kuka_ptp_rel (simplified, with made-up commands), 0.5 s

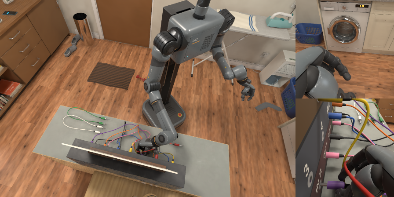R joints 1 16 8 81 -22 -95 154, 408 -553 42, 32 -37 -87, -88 -46 -13, 6, tips 17 30 123, 25 62 125, 6 44 75, -13 40 66. L joints -13 25 -26 125 -19 -80 115, 482 239 167, 48 -30 -83, -35 -93 14, 12, tips 17 -27 123, 25 -66 125, 6 -44 75, -13 -40 67. Torso joints 797. Base. Camera 594 -684 1076, -43 31 -85, 52 85 5

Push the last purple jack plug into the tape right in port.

R: PTP_REL {A1 -2.28, A2 -2.84, A3 1.41, A4 2.77, A5 -1.08, A6 1.96, A7 5.57}
R: GRIP(0.0)
R: SET_thumb({thumb_x 0.5, thumb_y 2.5, thumb_z -0.6})
R: SET_index({index_x -0.6, index_y -3.0, index_z 0.0})
R: SET_middle({middle_x 0.0, middle_y 0.2, middle_z -4.9})
R: SET_ring({ring_x 0.2, ring_y 0.2, ring_z -5.1})
L: PTP_REL {A1 0.11, A2 -0.05, A3 -0.06, A4 -0.08, A5 -0.03, A6 -0.08, A7 0.00}
